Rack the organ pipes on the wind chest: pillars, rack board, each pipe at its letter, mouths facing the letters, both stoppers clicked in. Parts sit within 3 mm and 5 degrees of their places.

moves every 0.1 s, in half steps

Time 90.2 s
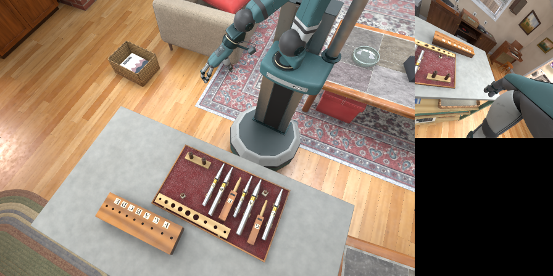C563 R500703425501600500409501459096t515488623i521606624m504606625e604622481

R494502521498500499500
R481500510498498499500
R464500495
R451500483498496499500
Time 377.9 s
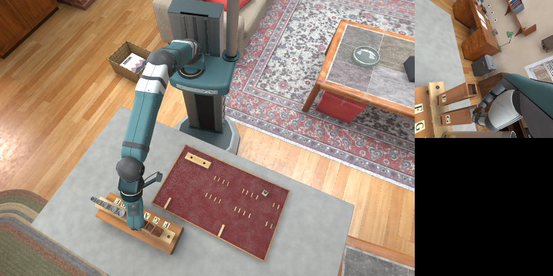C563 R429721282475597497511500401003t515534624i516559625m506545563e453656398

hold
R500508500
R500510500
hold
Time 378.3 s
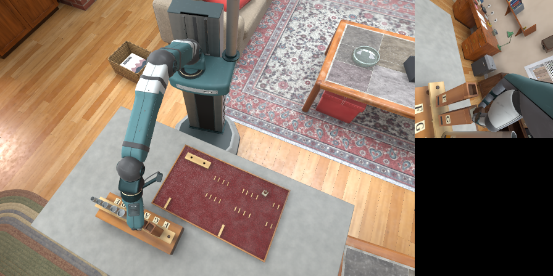C563 R429721282475597497511500401003t515534624i516559625m506545563e453656398

hold
R497504501
R497498501
R498494499
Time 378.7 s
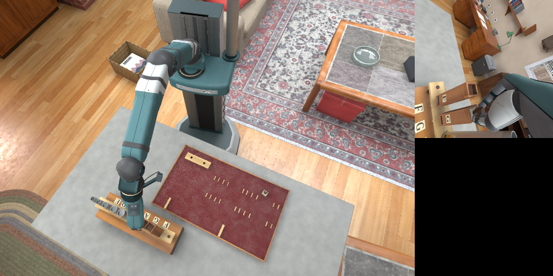C563 R429721282475597497511500401003t515534624i516559625m506545563e453656398

R498490499500500500500
hold
hold
hold
R498502499t501514495i502486495
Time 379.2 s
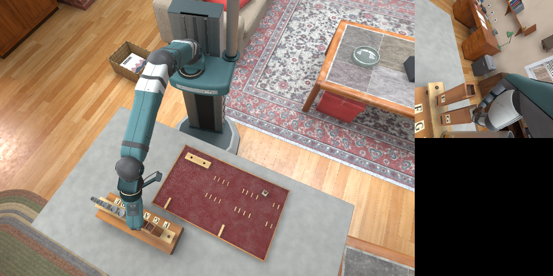C563 R428719282475597497511500401003t516534624i516559625m506545563e453656398

R497504501t501512496i502488496
R496506500t501510497i502490497
R496506500t501509498i502491498
Rt500508498i501492498
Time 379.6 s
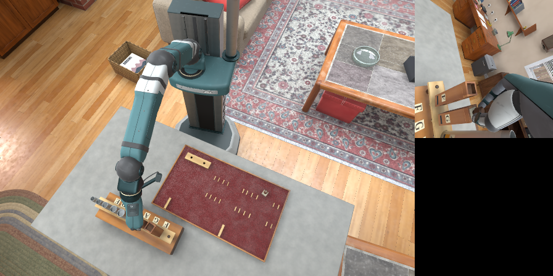C563 R428720282475597497511500401004t516534624i516559625m506545563e453656398

Rt500507498
Ri500493498
Rm500500501
Rt501507498i501494498
Rm500499502
R498502499499498502500t501506498
R500502500500496504500
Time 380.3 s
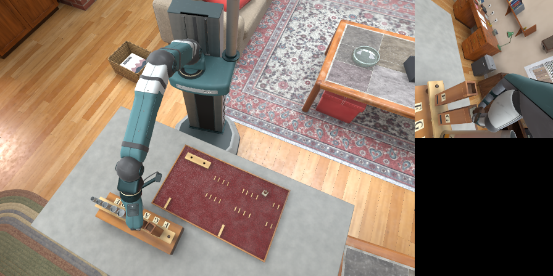C563 R428721282474596497512500401004t516533624i516559626m506544565e453656398

R499500502500494506500m500500501
R499500502500492506500
R500500500500494506500
R500502500
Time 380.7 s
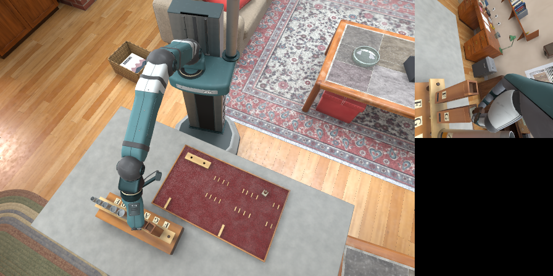C563 R428721282470595495517500401004t516533624i516559626m506544565e453656398

hold
R500500500500500500500
hold
Rt500503499i501497499
Rt500501500i500499500
Rt500498500i500502500
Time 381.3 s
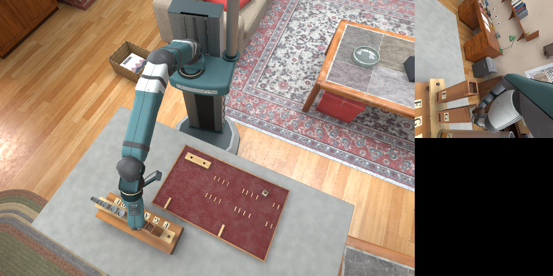C563 R428721282470595495517500401005t516532624i516560626m506544566e453656398

Rt500496500i499504500
Rt500495500i499505500
Ri499505500
Rt500499500i500503500m500499503
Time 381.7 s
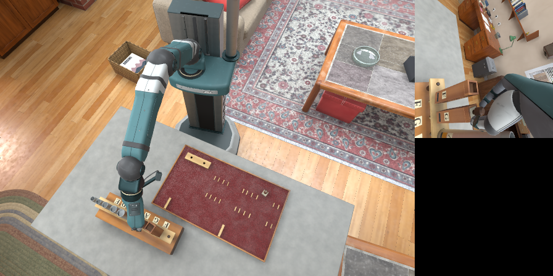C563 R428721282470595495517500401012t516528624i515565626m506544566e453656398

Rm500499505
Rm500500504
Rm500501504
Rt499500500m500501503
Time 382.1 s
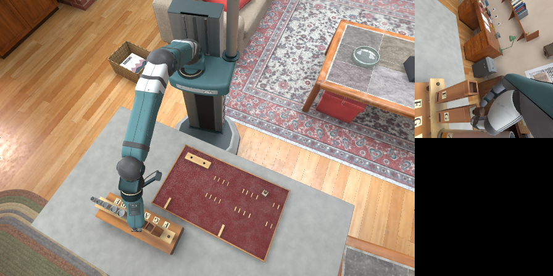C563 R428721282470595495517500401012t516528624i515566626m507544571e453656398

hold
Rm500500502
R499490502t500498500i500501500
R499470502m500500502
R505456515
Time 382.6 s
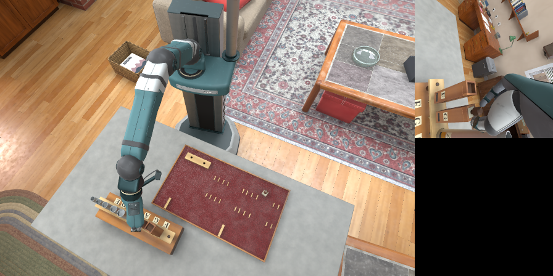C563 R428718282470595495517500401014t515527624i515567626m507544574e453655399

R517452539500498500500
R542468559499494502500
R569498565499488502500
R593526554499482504500
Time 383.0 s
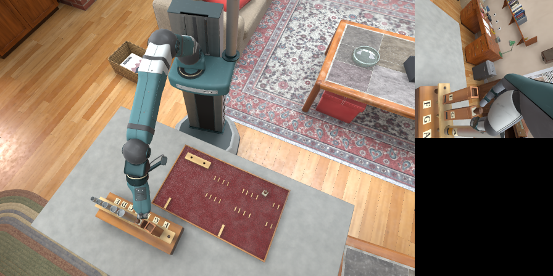C563 R436712293470595493521499402015t515526624i515567626m507544574e458643409

R607546539498476506500
R615554531500474506500
R617556530500472506500
R617556530498472506500
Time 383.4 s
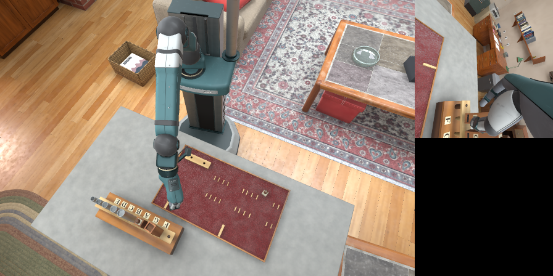C563 R459723300467593485539499408015t515526624i515567626m507544574e465639415

R617556530496472505500
R618556528496472505500
R618556528496472505500
R620556528496472505500
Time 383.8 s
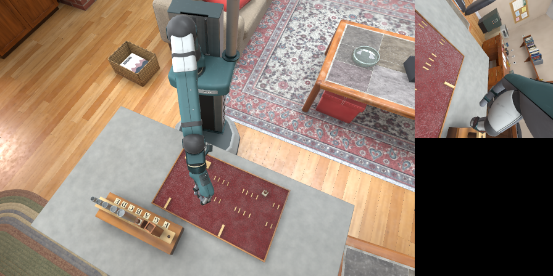C563 R480733305466591477555499416015t515526624i515567626m507544574e473639415

R619556530496472505500
R617556530495470507500
R617556530493470506500
R619556530494472504500
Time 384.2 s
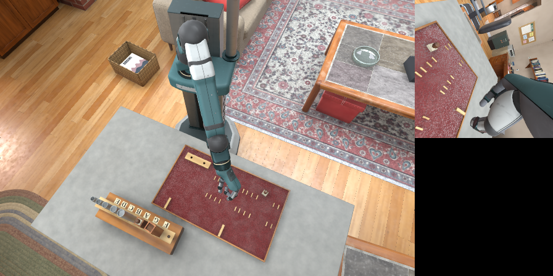C563 R507746311469588465573499432015t515526624i515567626m507544574e482642412

R618556532494472504500
R616554531494472504500
R616556531494472504500
R613554530494474504500
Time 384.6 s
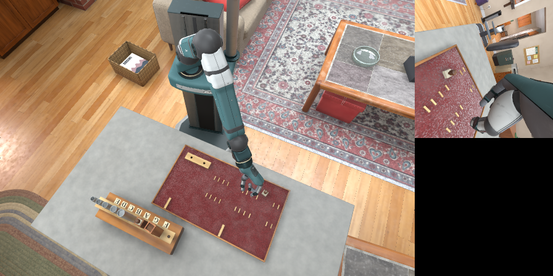C563 R531758317473586456586500449015t515526624i515567626m507544574e493648409

R601548526495476502500
R581538522495482502500
R562526517496486500500
R538516512497492501500
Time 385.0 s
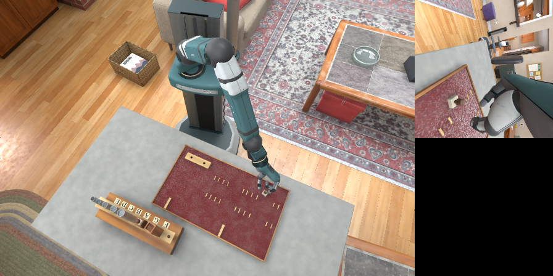C563 R549767321478583449592500461015t515526624i515567626m507544574e502655407

R519506507498496499500
hold
hold
R500500500
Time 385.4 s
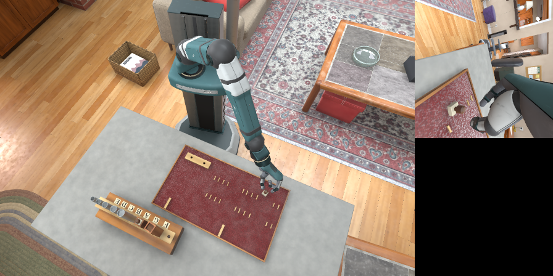C563 R551767322479583448593500463015t515526624i515567626m507544574e503656407

R500510500503502499500t500501500i500499500
R500526500505504498500
R500536500505504498500
R500536500
